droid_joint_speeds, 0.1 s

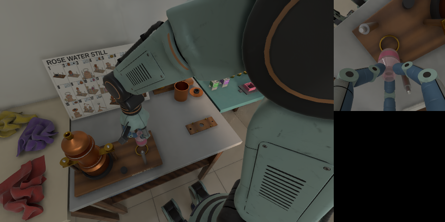R joints -18 1 120 -5 48 4, 340 111 137, 1 0 -100, 96 29 1, 15, tips 0 -15 146, 13 7 146, -14 9 146. Torso joints 184. Base. Camera 42 171 627, 53 -33 -78, -52 -85 0

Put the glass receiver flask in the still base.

[-0.08, 0.13, 0.16, -0.06, -0.33, 0.00, 1.00, 0.000, 0.000, 0.000, 0.000, 0.000, 0.000, 0.000, 0.000, 0.000, 0.000, 0.000, 0.000, 0.00]
